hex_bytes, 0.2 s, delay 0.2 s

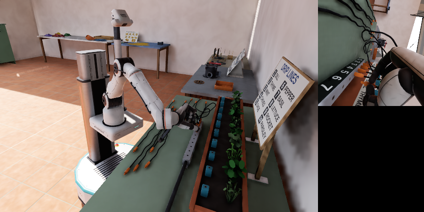R 228 524 876, 87 47 16, -15 -5 99, 0, tips 25 53 155, 26 78 157, 10 64 88, -14 61 79, -31 59 72. Base. Camera 1420, 1 43 90, 100 -3 0

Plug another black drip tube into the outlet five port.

800800800800800800FFF7FF7F380780080D806800800800800800800800800800800800800
